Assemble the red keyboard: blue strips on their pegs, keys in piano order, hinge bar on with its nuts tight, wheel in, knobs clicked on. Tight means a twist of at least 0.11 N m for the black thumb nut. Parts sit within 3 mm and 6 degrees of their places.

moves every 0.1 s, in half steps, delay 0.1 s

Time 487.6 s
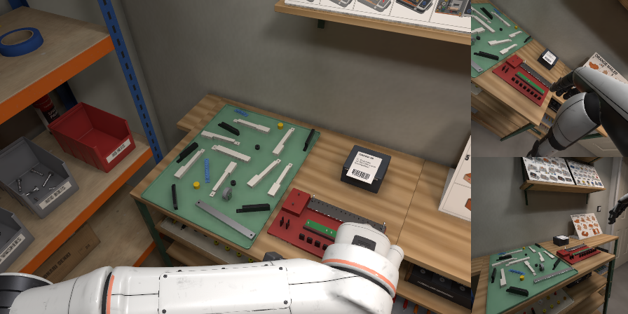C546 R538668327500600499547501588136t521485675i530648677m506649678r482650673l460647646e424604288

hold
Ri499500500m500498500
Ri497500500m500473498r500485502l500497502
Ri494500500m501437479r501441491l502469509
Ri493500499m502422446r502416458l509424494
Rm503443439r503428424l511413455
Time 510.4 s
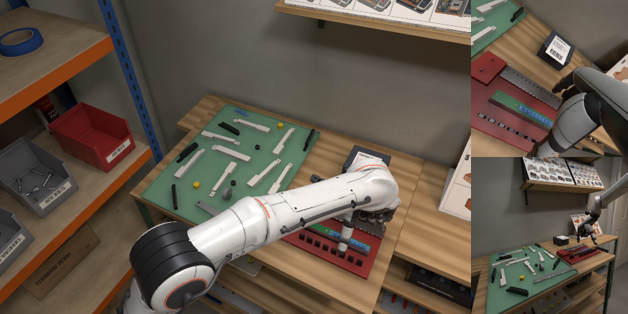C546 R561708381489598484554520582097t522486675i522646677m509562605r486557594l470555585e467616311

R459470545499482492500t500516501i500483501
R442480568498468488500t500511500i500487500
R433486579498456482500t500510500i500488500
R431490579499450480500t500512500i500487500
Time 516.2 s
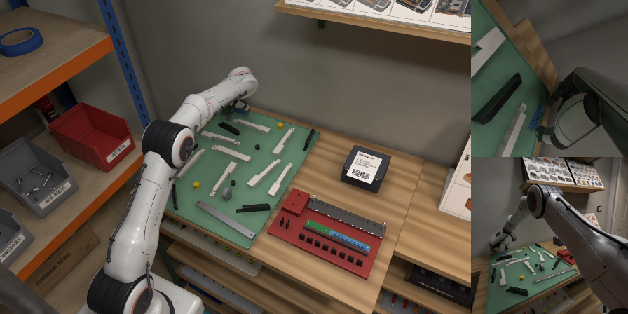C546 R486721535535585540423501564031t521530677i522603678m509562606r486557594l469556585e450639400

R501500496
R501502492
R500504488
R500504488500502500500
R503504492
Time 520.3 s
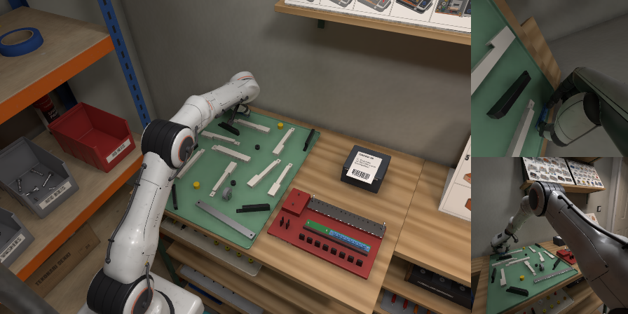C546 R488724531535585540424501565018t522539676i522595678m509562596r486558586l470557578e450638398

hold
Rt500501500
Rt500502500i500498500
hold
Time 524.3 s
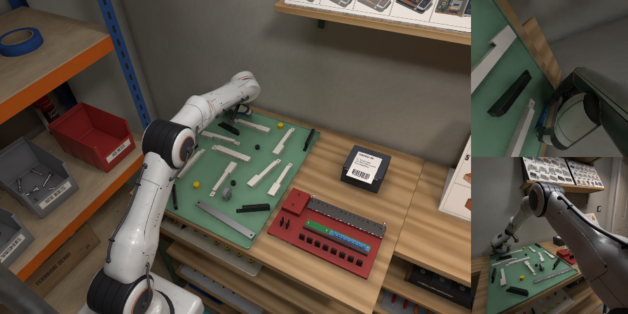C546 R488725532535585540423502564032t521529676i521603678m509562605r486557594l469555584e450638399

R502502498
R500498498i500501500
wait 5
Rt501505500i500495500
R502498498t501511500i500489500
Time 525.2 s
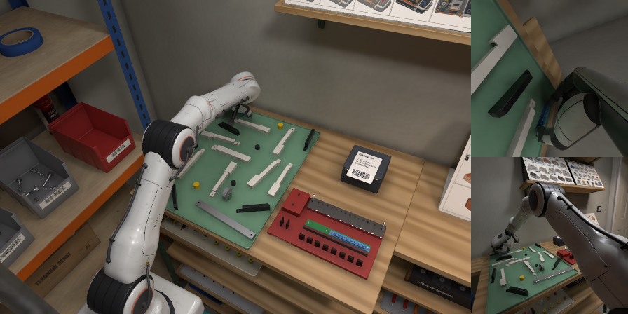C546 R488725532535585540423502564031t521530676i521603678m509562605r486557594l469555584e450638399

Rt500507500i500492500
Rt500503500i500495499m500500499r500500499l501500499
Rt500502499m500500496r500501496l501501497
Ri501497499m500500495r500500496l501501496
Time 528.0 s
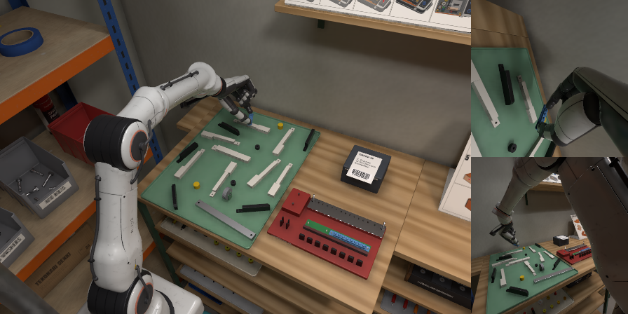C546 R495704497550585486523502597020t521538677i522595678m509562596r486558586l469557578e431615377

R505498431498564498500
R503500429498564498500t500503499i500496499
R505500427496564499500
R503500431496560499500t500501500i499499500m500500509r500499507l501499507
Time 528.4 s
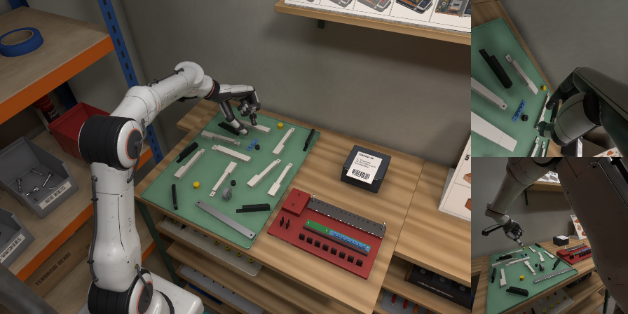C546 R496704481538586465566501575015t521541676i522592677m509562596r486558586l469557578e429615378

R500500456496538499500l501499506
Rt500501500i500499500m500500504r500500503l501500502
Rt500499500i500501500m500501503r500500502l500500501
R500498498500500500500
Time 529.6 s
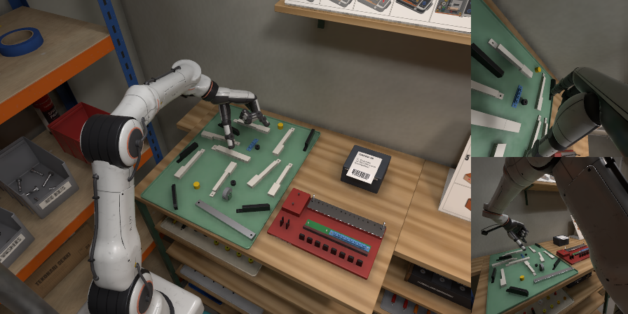C546 R495703475532585459577501564098t521485676i521647677m509562606r486557594l470556584e429616379

hold
hold
R502498502502502500500t500506501i500498500
R503498508502504502500t500512502i500493502
R503498512502506504500t500516501i500489501
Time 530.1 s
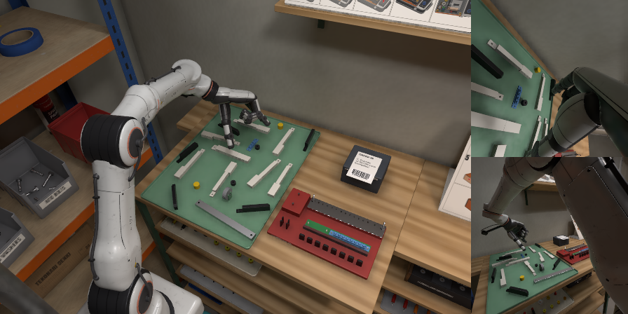C546 R495703476531586459578501562092t521491676i522645677m509562606r486557594l470556584e430617381

R503498512502510504500t500513500i500486501
R505498509502512504500t500509499i500488500
R505498509503514506500t500510500i500488500
R505498509505516505500t500513500i500488500
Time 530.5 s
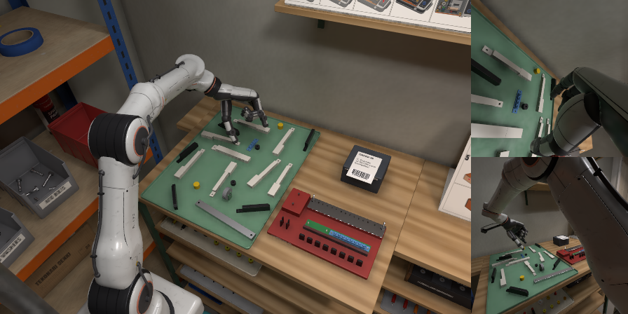C546 R496703479523588459584503554065t522508677i522627678m509562606r486557594l470556584e431620385

R505498509505518505500t500514500i500488500
R503498510505518505500t500511498i500488498
R505498509507518505500t500509494i500488491
R505498509507520507500t500508488i500488485
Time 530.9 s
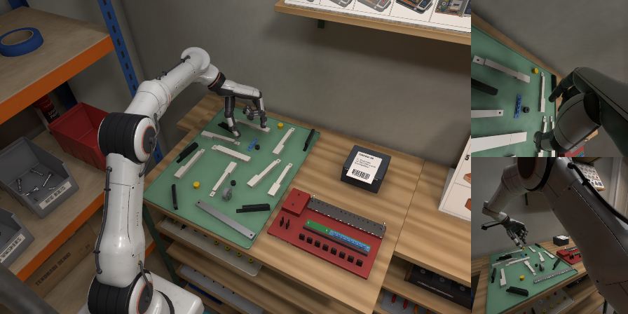C546 R497704482515590460590504543044t522521674i522612675m509562606r486557594l470556584e433624390

R505498507507520507500t501508484i502488481
R505500507507520505500t500503491i502489487
R505502507507520505500t501505490i502490494
R505504507507518505500t501509494i501491499
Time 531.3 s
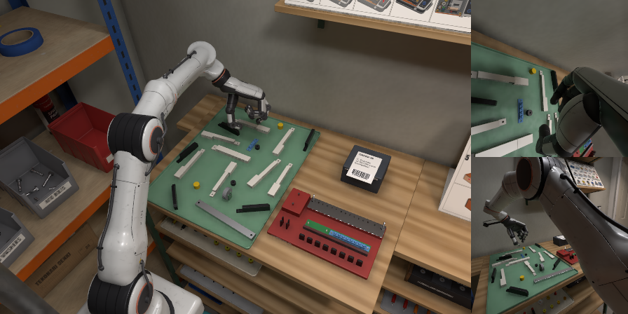C546 R497704484504593463596507529029t522529660i524597657m509562606r486557594l470556584e436628394

R505506507507520505500t502512495i501495500
R505506505507520505500t501509498i500495500
R504508503506518503500t501506499i500497500
R504508503506518503500t500502500
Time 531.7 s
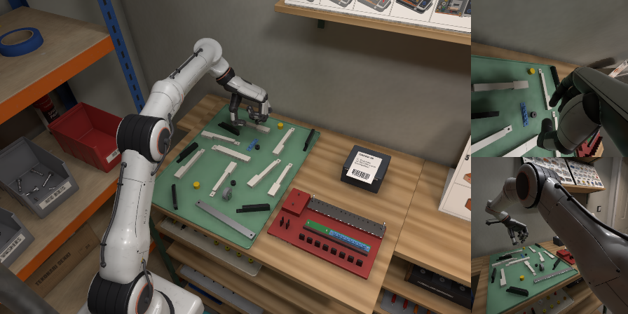C546 R498706487495595469599509513013t524542655i525590657m509562606r486557594l470556584e438632398

R502508502509520505500
R504508501508520503500t500502500
R504508499508520503500t500500499i500497499m500500499
R502510500508518503500t501504498i501494498m500500496r500500497l501500498
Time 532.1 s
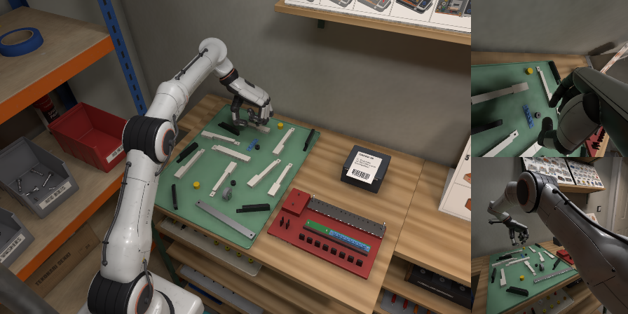C546 R498708488489596475599511500011t524543655i525589657m509562606r486557594l470556584e440635400

R502510500508518503500t501500500i500499500m500499500r499500500l501500500
R502510498506520503500t500501501m500500501r500500501l500500501
R502510498506520503500
R502510498508520501500i500501500
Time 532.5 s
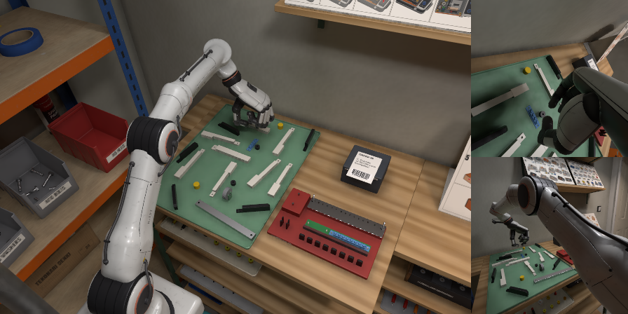C546 R498712488483597484598514484010t524544655i525588657m509562605r486557594l469556585e442637401

R502510498510520501500
R501510496508520501500
R501510496508518501500
R500510498508518501500
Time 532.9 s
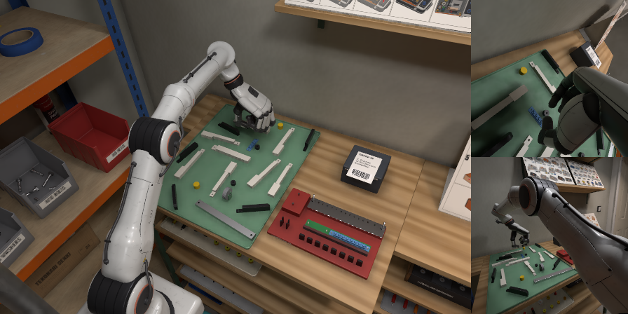C546 R498714489481598492595516472010t524544655i525589656m509562605r486557594l469556585e442637400

R499510496508520501500
R501510496508520499500
R501510496508520499500
R499510496508518499500
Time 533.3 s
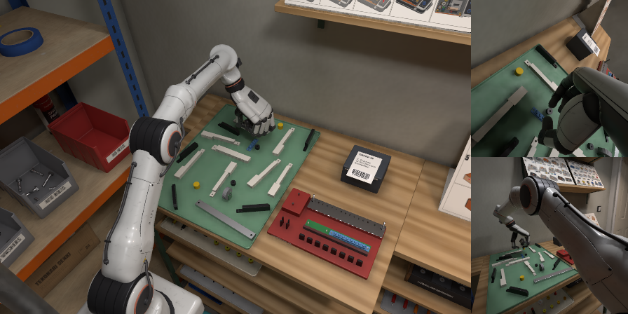C546 R498717489481598502589518458010t524544655i525589656m509562605r486557594l469556585e443636400

R499514496508518499500
R499516496508518499500
R501518496506514499500
R501518496504508499500
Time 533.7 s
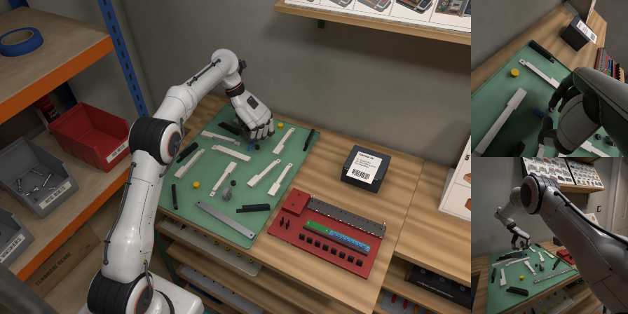C546 R498721489483598510583520448010t524544655i525589656m509562605r486557594l469556585e443636399

R499518496
R500516498
R500514498
R500510498
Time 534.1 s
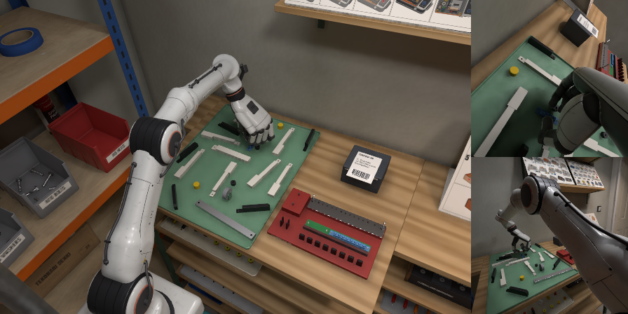C546 R498725489483598510583520447010t524544655i525589656m509562605r486557594l469556585e443636400

R500506498
hold
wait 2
R501500496
R501504496
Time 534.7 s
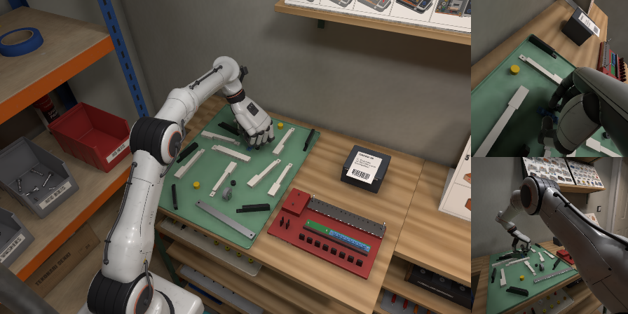C546 R498726489483598510583520448010t524544655i525589656m509562605r486557594l469556585e443636400

R502508498500498500500
R502510498
R502510498502498500500
R502508498
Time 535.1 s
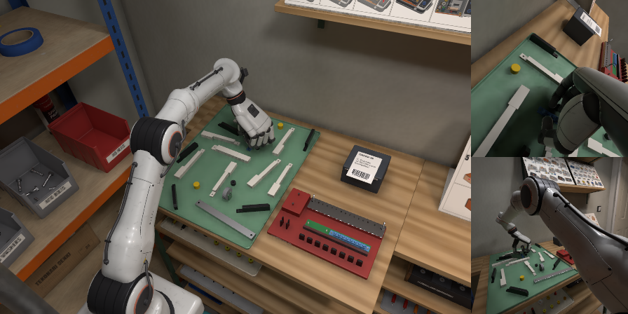C546 R498728489483598510583520448010t524544655i525589656m509562605r486557594l469556585e443636400

R502504498
R500502498
R500502498
R500498498
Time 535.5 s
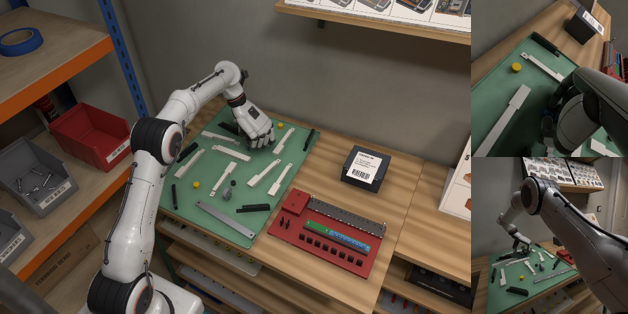C546 R499729489483598511584520449010t524544655i525588656m509562605r486557594l469556585e443636400

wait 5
Rt500502500
R499496496t500506499i500495500
hold
Rt500504500
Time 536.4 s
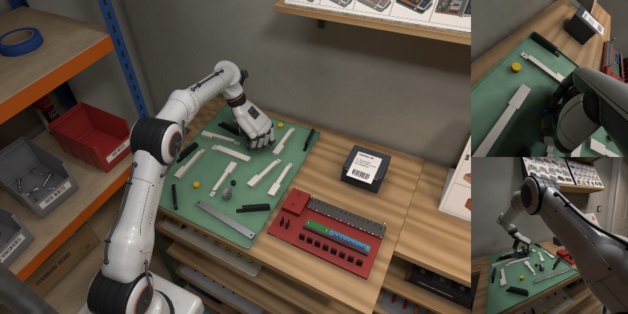C546 R499729489483598511584520449004t524549654i525585657m509562605r486557594l469556585e443636399

Rt500502500i501495500
Rt500502500i501495500
Rt500502500i501495500
Rt500503500i500495500
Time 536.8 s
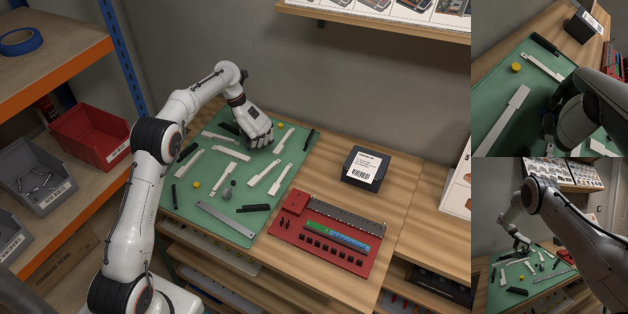C546 R499729489483598511584520449000t524551654i526580657m509562605r486557594l469556585e443636400

Rt500504500i500495500
Rt500504500i500495500
Rt500500499i500498499r500500499l501500499
Rt501501498m500500497r500500496l501500497
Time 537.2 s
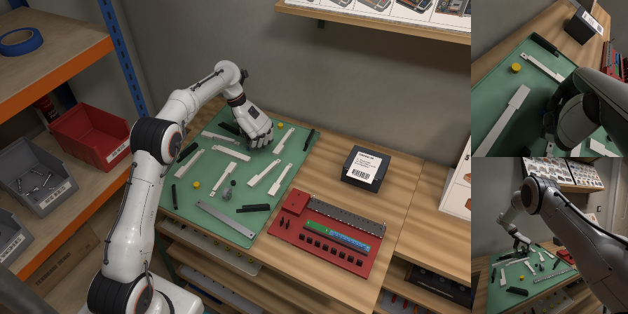C546 R499729489483598511584520449000t524552655i526578658m509562605r486557594l470556584e443636399

Ri501498497m500500496l501500496
Rt501504499i501496498m500500495r500500496
Rt500504499m500500496r500501496l500501497
hold
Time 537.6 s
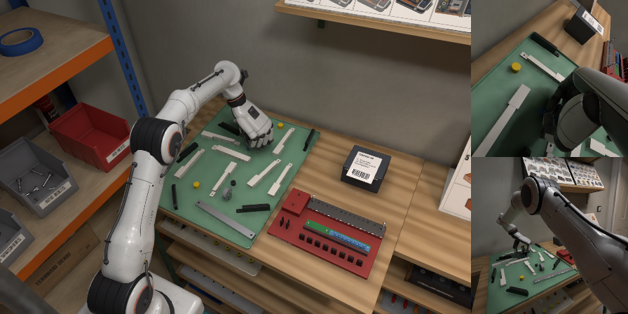C546 R499729489483598511584520449000t525552655i526578657m509562599r486558588l470556580e443636400

Rm500500497r499501497l500501498
hold
hold
R500488498
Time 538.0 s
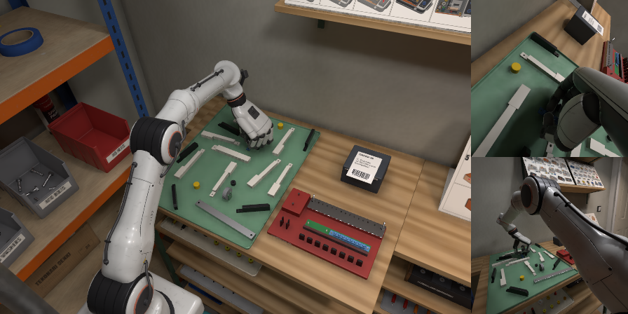C546 R499729489483598511584520449000t525552655i526577657m509562597r486558586l469557579e443636400

R500480498
R500476498
R500480498
hold
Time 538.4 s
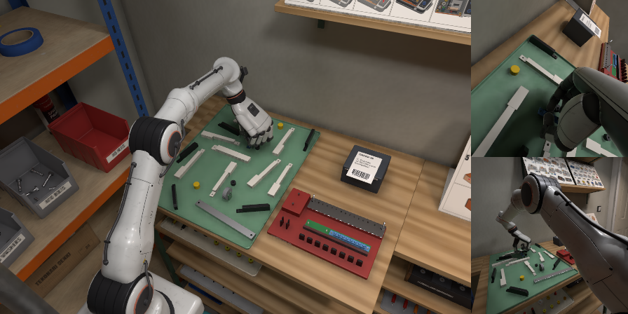C546 R499725489483598511584520449000t524552655i526577657m509562597r486558586l469557579e443635399

R500494498
hold
hold
R502476498
R501450496
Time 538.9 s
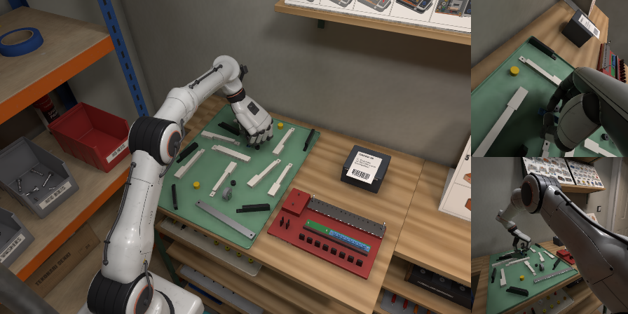C546 R499721489483598511584520449000t524552655i526577657m509562597r486558586l469557579e443635399

R508426481500496500500
R516420464500488500500
R527434440500476500500
R536456421498464500500
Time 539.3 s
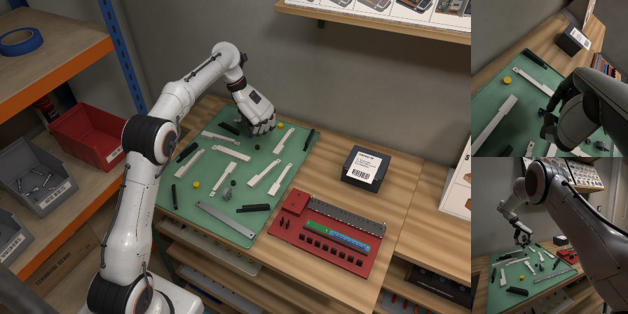C546 R502707481482598509588520458000t524552655i526577657m509562597r486558586l469557579e442626390

R543474408498456500500
R542484404500454500500
R540492404500454500500
R542496404500454498500
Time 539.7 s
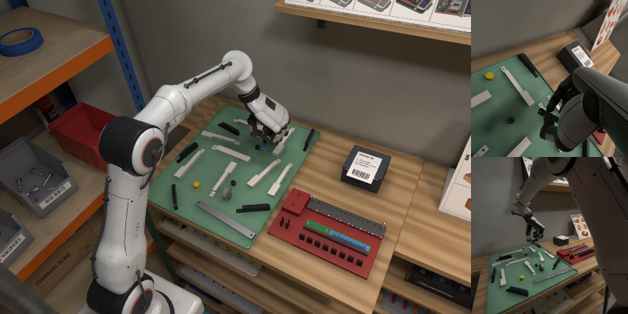C546 R512704458479598500598521495000t524552655i526577657m509562597r486558586l469557579e440613370

R542498404500454498500
R542496402500454498500
R542496404502454498500
R540498404502454500500
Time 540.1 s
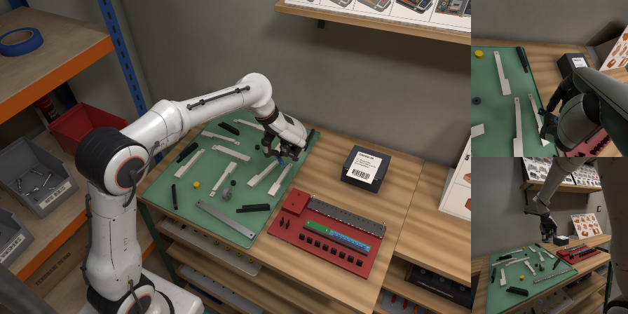C546 R521704439480598494594520527000t524552655i526577657m509562597r486558586l469557579e436607354

R539498408500456500500
R537498411500458498500
R537500413500458498500
R536502415500458498500
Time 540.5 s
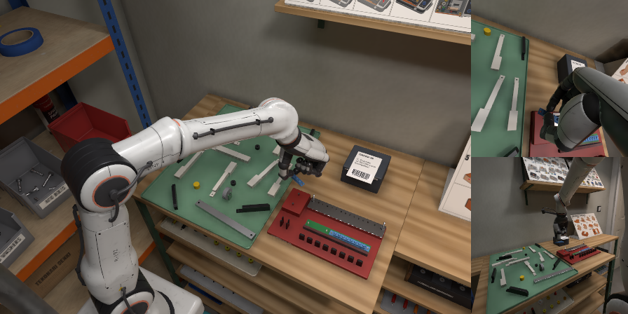C546 R529704419484598488580520557000t524552655i526577657m509562597r486558586l469557579e435606346

R536512415500458500500
R536524415500458500500
R533542423498462500500
R525560440498472500500
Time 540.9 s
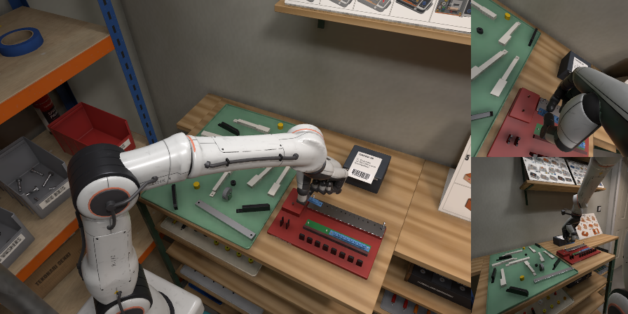C546 R537709401488598484558520579000t524552655i526577657m509562597r486558586l469557579e439606344

R515566462500484500500
R507554479500494498500
R501534494
R498512500
